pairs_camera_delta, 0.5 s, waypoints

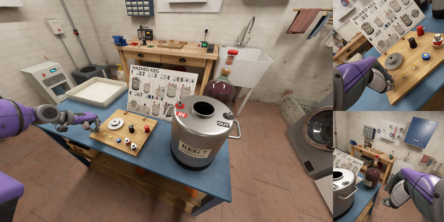R 405 3 190, -25 51 83, 21 -80 56, 20, tips 15 29 125, 24 64 125, 6 64 125, -10 40 66. L -379 100 595, 0 74 68, -50 59 -64, 1, tips 15 -38 125, 24 -53 126, 6 -55 126, -10 -40 66. Base. Head 18 43. Camera 523, 0 -74 -68

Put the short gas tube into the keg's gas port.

R: grip=-1 thumb thumb_x=+0 thumb_y=+0 thumb_z=+0 index index_x=+0 index_y=+0 index_z=+0 middle middle_x=+0 middle_y=+0 middle_z=+0 ring ring_x=+0 ring_y=+0 ring_z=+0 | L: position x=+0 y=-5 z=-5 grip=-1 thumb thumb_x=+1 thumb_y=-7 thumb_z=-3 index index_x=+0 index_y=+1 index_z=-1 middle middle_x=+0 middle_y=+3 middle_z=-2 ring ring_x=+0 ring_y=+0 ring_z=-4 | base forward=+0 left=+0 turn_left=+0.0
